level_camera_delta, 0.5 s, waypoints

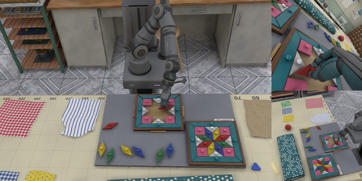R 84 1213 1087, 0 100 0, -49 0 -87, 8, tips 13 29 105, 20 50 105, 5 49 105. Base. Camera 1270, -5 71 70, 100 7 0

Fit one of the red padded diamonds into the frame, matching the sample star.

R501513501494490496492t500503499i500499500m500498499 B500500500
